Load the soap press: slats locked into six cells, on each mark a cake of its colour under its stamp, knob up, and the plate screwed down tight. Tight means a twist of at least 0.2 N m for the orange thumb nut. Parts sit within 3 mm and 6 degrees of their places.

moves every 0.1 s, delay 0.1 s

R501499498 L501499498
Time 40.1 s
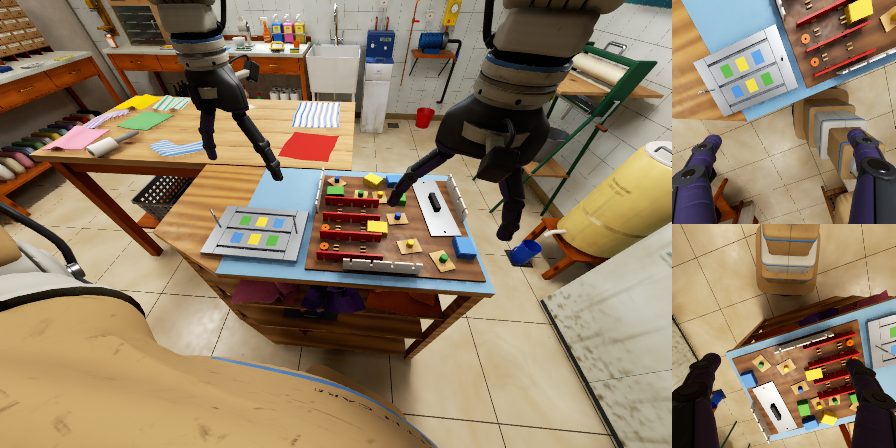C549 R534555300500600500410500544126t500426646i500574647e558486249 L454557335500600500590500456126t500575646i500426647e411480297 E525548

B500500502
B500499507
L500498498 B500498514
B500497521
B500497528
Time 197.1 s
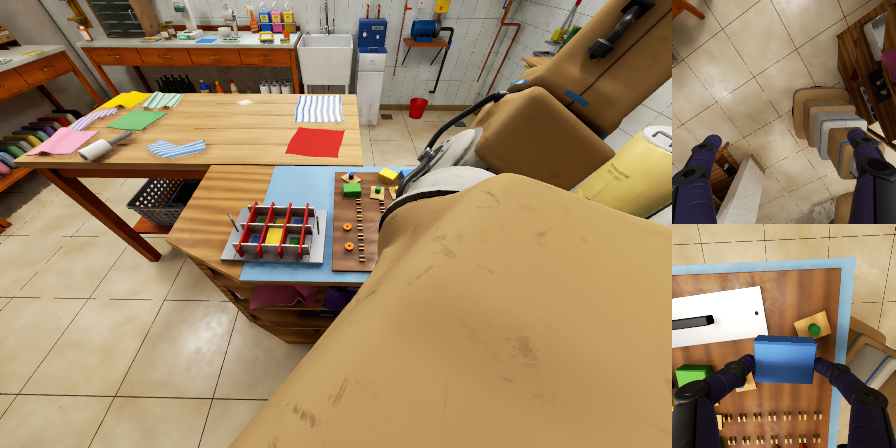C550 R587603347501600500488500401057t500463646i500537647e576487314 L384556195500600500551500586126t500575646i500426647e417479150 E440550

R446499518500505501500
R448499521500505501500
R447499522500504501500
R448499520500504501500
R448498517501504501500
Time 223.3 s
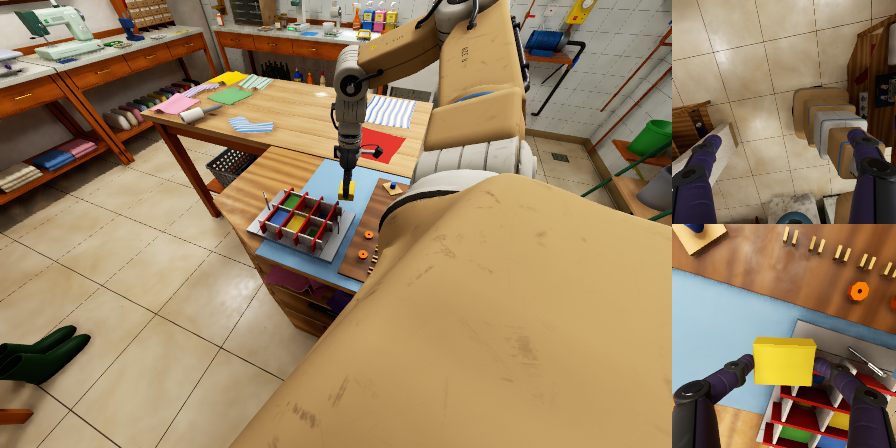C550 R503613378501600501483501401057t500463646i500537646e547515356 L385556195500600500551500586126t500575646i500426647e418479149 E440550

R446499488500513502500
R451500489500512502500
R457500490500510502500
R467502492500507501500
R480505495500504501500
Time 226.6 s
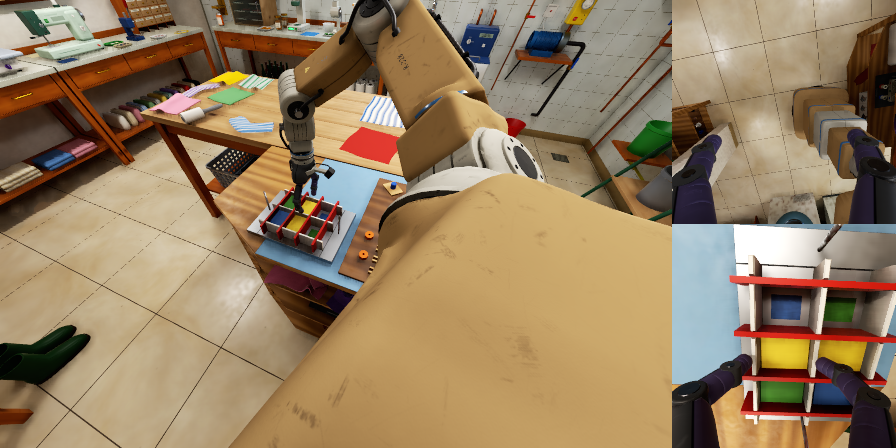C550 R475620372499600500460499408065t500459646i500541647e518516357 L385556195500600500551500586126t500575646i500426647e418479149 E440550

R542485497
R550489496500501499500
R554493496
R555495497500501499500e559521496
R546497496e551530495
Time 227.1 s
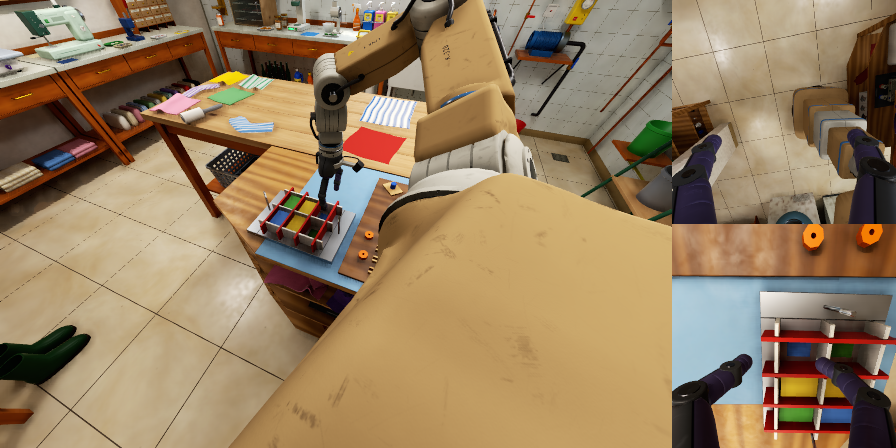C550 R496614371499600500458499409066t500459646i500541647e541515357 L385556195500600500551500586126t500575646i500426647e418479149 E440550

R533499497500501499500
R524499497e521524496
R521498498e515510495
R522498497e514490492
R526498497e512472489
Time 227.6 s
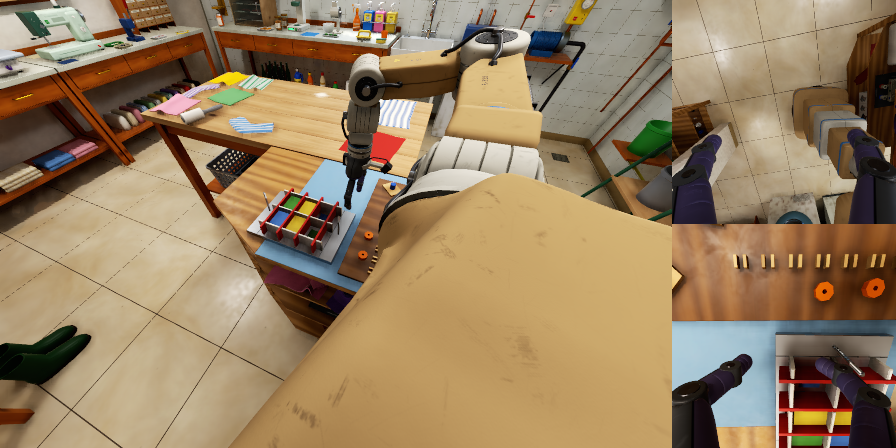C550 R511615370498600500458499409066t500459646i500541647e560529354 L385556195500600500551500586126t500575646i500426647e417480149 E440550

R539498496
R550498495
R557498495500501500500
R557498495500502500500
R556499496
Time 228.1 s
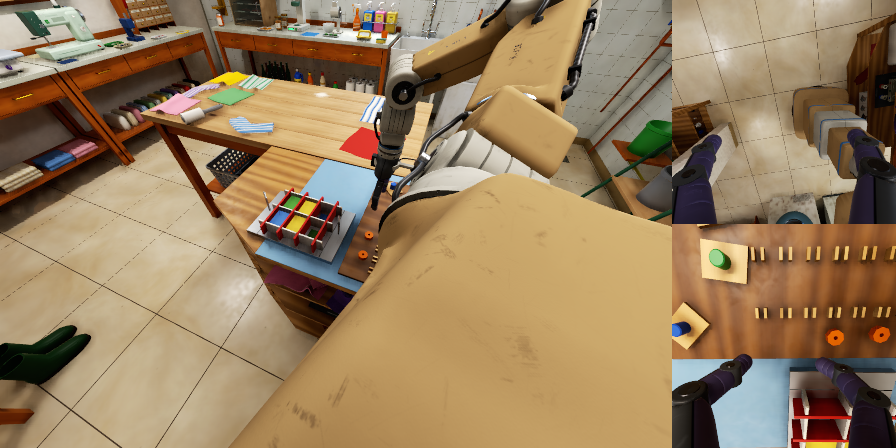C550 R532614368499600500457500410066t500459646i500541647e569511344 L385556195500600500551500586126t500575646i500426647e418479149 E440550

R555499496
R557498496500501499500
R556498495
R555499495500501500500
R554500496500501500500
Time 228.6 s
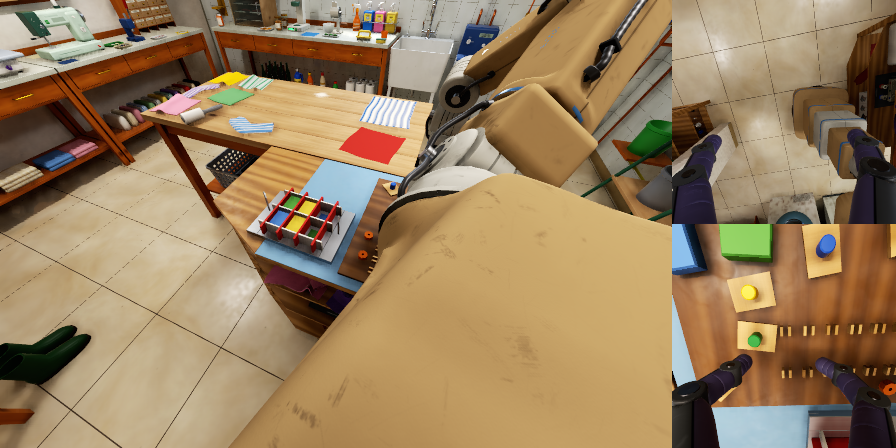C550 R561615367499600500455500411066t500459646i500541647e576502332 L385556195500600500551500586126t500575646i500426647e417479149 E440550

R555500496
R551501496500501499500
R543502496
R535504496500501499500
R526506497
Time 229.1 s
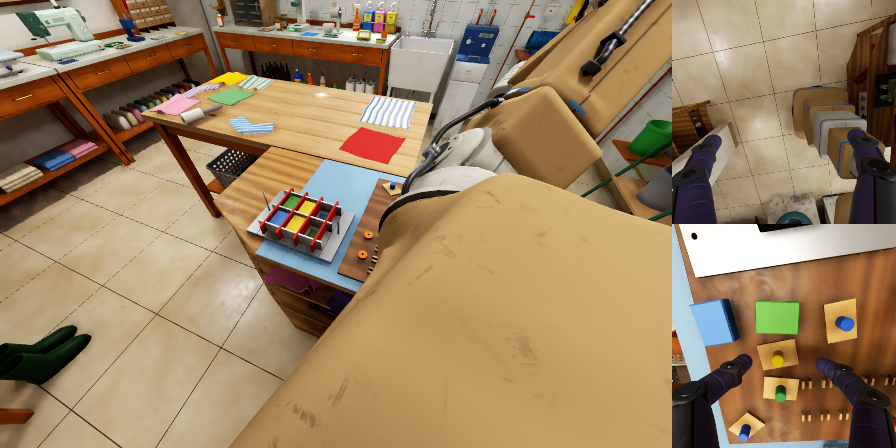C550 R586616365499600500454499411066t500459646i500541647e580502328 L384556195500600500551500586126t500575646i500426647e417480149 E440550

R515506498
R507503498
hold
hold
R500499499t500499500i500501500
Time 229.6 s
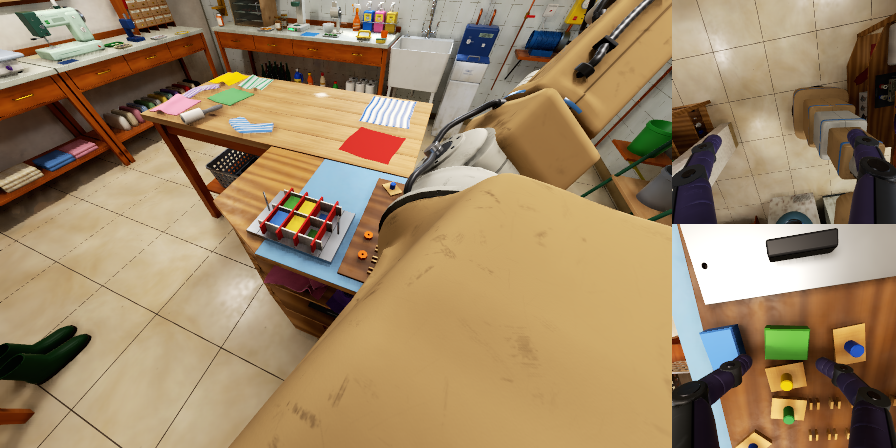C550 R594618364500600499454499411066t500459646i500541647e582505328 L384556195500600500551500586126t500575646i500426647e417480149 E440550

R500503498t500494500i500505500
R500508498
R500514497500499500500
R501519496
R500520496
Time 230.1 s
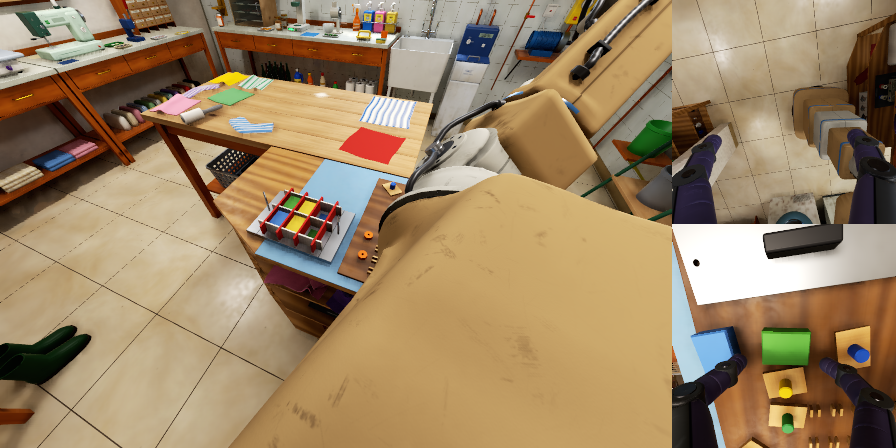C550 R594623364500600499454499411075t500453646i500545647e582507329 L384556195500600500551500586126t500575646i500426647e417480149 E440550

R500518498501499500500
R500513498
R500508498
R501503499
hold
